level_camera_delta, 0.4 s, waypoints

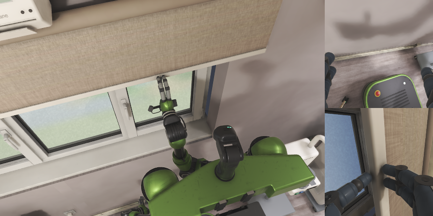R -44 788 744, -18 -76 63, 21 -65 -73, 15, tips 0 -19 145, 12 13 146, -12 13 146. L -163 1744 518, 24 73 64, 96 -27 -7, 126, tips 0 75 145, 12 -74 147, -12 -74 147. Camera 2551, -4 80 60, 100 5 0

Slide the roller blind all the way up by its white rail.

R498331502501500501485t500508499i500497499m500497499 L500500500
